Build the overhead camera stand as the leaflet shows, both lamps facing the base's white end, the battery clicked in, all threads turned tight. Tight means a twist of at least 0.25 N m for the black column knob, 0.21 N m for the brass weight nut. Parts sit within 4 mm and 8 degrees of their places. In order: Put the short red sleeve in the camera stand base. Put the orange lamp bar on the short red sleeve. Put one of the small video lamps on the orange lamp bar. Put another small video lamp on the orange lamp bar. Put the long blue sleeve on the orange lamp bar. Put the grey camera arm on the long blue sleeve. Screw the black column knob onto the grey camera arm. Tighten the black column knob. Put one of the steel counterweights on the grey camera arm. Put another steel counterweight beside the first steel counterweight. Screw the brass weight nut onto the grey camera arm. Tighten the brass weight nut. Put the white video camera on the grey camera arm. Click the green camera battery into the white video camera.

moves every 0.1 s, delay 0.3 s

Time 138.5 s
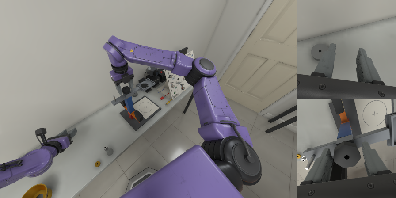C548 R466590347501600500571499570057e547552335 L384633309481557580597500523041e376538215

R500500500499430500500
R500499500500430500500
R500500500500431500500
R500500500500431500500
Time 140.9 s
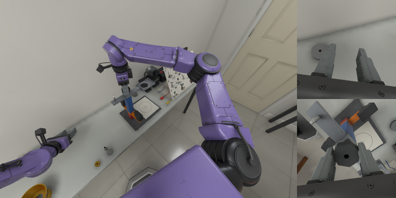C548 R466590347500600500483500598043e547547334 L384633309481557580597500523041e376537214

R499500500500567500500e499512503
R499500500500567500500
R499500500500567500500
R499500500500567500500
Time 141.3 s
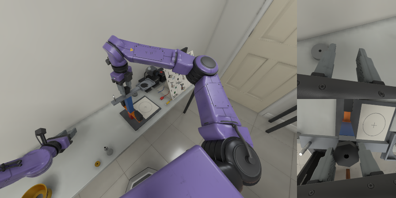C548 R466590347501600500557500582043e547550335 L384633309481557580597500523041e376537214

R499500500500567500500
R499500500501567500500
R499500500500567500500
R499500500500567500500e495516503
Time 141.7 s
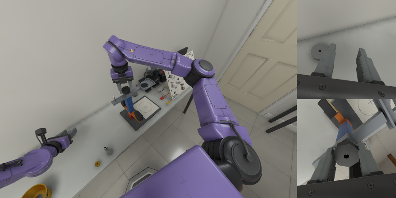C548 R466590347501600500598499518043e547553336 L384633309481557580597500523041e376537215

R499500500500567500500
R499499500500567500500
R499499500500567500500
R499499500500567500500
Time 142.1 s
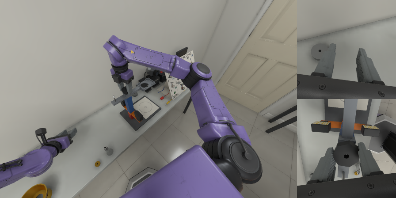C548 R466590347500600499582499443043e546557336 L384633309481557580597500523041e376538215

R499499500500567500500
R499499500500567500500
R499499500500567500500
R499499500500567500500
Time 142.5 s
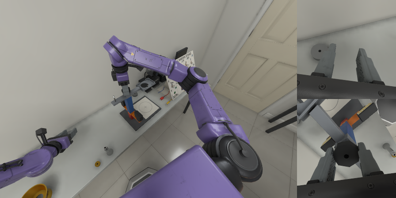C548 R466590347500600499518499402043e545563337 L384633309481557580597500523041e376538215

R499499500500568500500
R499499500500559500500
R499499500500539500500
R499499500500519500500
